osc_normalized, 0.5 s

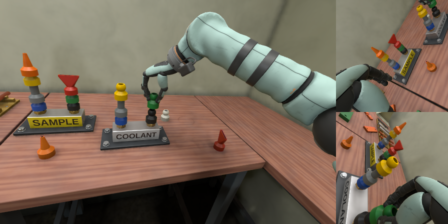R 709 -127 139, 11 -1 -99, 66 75 6, 14, tips 13 23 104, 18 49 105, 4 52 105. L 598 282 203, 0 0 -100, -91 42 0, 81, tips 13 10 103, 18 -89 104, 3 -90 105. Base. Camera 315 -28 306, 83 -32 -45, -29 -95 13

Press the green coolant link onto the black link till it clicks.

[-0.001, 0.007, -0.018, -0.001, -0.003, 0.001, 1.00, -0.003, -0.025, 0.011, -0.002, 0.015, 0.006, 0.000, 0.007, 0.005, 0.000, 0.000, 0.000, 0.000, 0.000, 0.000, -1.00, 0.000, 0.000, 0.000, 0.000, 0.000, 0.000, 0.000, 0.000, 0.000, 0.000, 0.000, 0.000]
